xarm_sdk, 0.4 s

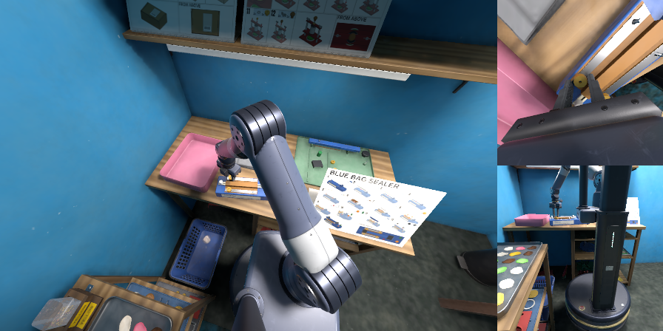R 403 366 867, 1 1 -100, -39 -92 -1, 30. Base. Head 14 56. Camera 10 172 1605, 54 13 -83, 24 -97 0
arm.set_servo_cartesian([403.0, 365.7, 867.0, -179.5, -0.2, -23.0])
arm.set_gripper_position(233)
base.move(0.0, 0.0, 0.0)
head.move(14.1, 56.0)

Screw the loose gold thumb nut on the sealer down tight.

arm.set_servo_cartesian([402.8, 365.7, 867.5, -179.9, -0.2, 30.9])
base.move(-0.2, 0.0, 0.0)
